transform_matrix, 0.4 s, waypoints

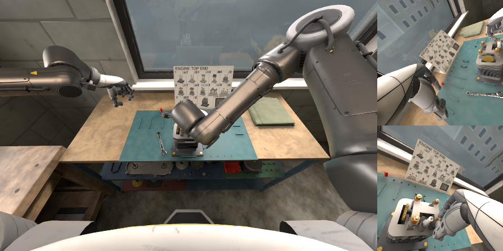R 494 -29 210, 3 0 -100, 89 -46 3, 0, tips 18 38 122, 19 62 123, 7 47 70, -11 45 62. L 581 288 297, 0 0 -100, -81 58 0, 13, tips 16 -30 123, 18 -72 124, 7 -47 80, -11 -44 71. Base. Head 0 50. Camera 132 2 669, 64 0 -77, 0 -100 0
right matrix: 0.456 0.889 0.035 0.494 0.890 -0.456 0.005 -0.029 0.020 0.029 -0.999 0.210; gripper: 0.000; thumb: 0.018 0.038 0.122; index: 0.019 0.062 0.123; middle: 0.007 0.047 0.070; ring: -0.011 0.045 0.062
left matrix: -0.581 -0.814 -0.004 0.581 -0.814 0.581 -0.001 0.288 0.003 0.003 -1.000 0.297; gripper: 0.013; thumb: 0.016 -0.030 0.123; index: 0.018 -0.072 0.124; middle: 0.007 -0.047 0.080; ring: -0.011 -0.044 0.071
base: 0.000 0.000 0.000
head: -0.002 0.873

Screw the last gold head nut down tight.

right matrix: 0.025 0.999 0.031 0.495 1.000 -0.025 0.005 -0.028 0.006 0.031 -0.999 0.209; gripper: 0.002; thumb: 0.018 0.037 0.122; index: 0.019 0.063 0.123; middle: 0.007 0.047 0.071; ring: -0.011 0.044 0.064
left matrix: -0.581 -0.814 -0.004 0.581 -0.814 0.581 -0.001 0.287 0.003 0.003 -1.000 0.297
